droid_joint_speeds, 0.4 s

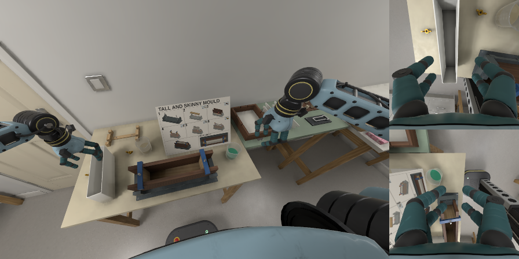R joints 119 92 -112 130 94 -95 -141, 348 -344 1177, 0 0 -100, -100 0 0, 28, tips 19 -22 131, 19 22 131, -19 22 131, -19 -22 131. L joints 107 65 -123 95 -84 71 -54, 479 360 1078, 0 -2 -100, 14 -99 2, 72, tips 19 44 131, 19 -44 131, -19 -44 131, -19 44 131. Torso joints 878. Base. Head -13 50. Camera 128 -17 1574, 62 -15 -77, -23 -97 0

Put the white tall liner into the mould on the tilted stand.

[0.00, 0.01, 0.00, 0.01, 0.00, 0.00, 0.00, 0.75, 0.000, 0.000, 0.000, 0.000, 0.000, 0.000, 0.000, 0.000, 0.000, 0.000, 0.000, 0.000, -0.12, -0.03, 0.00, -0.07, -0.02, -0.11, -0.02, 0.36, 0.000, 0.000, 0.000, 0.000, 0.000, 0.000, 0.000, 0.000, 0.000, 0.000, 0.000, 0.000, 0.000, 0.000, 0.000, 0.000, 0.00, 0.00]
